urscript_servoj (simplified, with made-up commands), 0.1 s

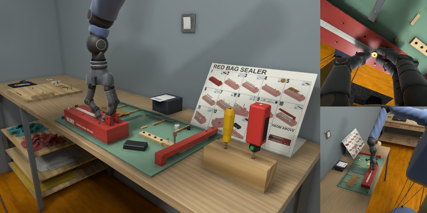R joints 93 20 -129 115 -54 -12 -129, 576 -59 97, -1 -1 -100, 63 -78 0, 14, tips 0 -19 176, 15 17 178, -15 17 178. Torso joints 899. Camera 261 -917 406, 54 79 -30, 82 -57 0
servoj([1.6236, 0.3461, -2.2506, 2.0053, -0.9466, -0.2135, -2.2516])
rq_move(231)
set_thumb([0.000, -0.019, 0.176])
set_index([0.015, 0.017, 0.178])
set_middle([-0.015, 0.017, 0.178])
set_torso([0.899])

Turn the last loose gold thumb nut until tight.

servoj([1.6398, 0.3373, -2.2759, 2.0060, -0.9158, -0.2014, -2.5296])
rq_move(230)
set_thumb([0.000, -0.019, 0.177])
set_index([0.015, 0.018, 0.178])
set_middle([-0.015, 0.018, 0.178])
